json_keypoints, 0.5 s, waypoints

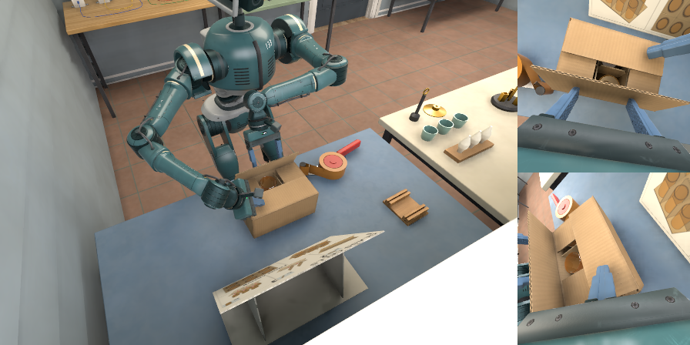R 515 -250 133, -3 67 -74, 89 -32 -33, 0. L 405 -144 167, 41 -6 -91, -13 -99 0, 85. Base. Camera 983 -549 891, -57 36 -74, 56 83 -2
{"right": {"points": [518.7, -330.2, 221.8, 505.7, -246.4, 136.3, 523.5, -252.7, 129.7]}, "left": {"points": [355.2, -136.7, 276.1, 397.8, -195.6, 167.2, 411.8, -91.5, 167.0]}, "base": [0.0, 0.0, 0.000]}

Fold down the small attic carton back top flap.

{"right": {"points": [519.4, -329.1, 217.1, 505.2, -245.6, 131.5, 523.0, -251.9, 124.7]}, "left": {"points": [406.6, -142.7, 236.1, 450.2, -201.5, 127.4, 463.6, -97.3, 127.2]}, "base": [0.1, -0.1, 0.000]}
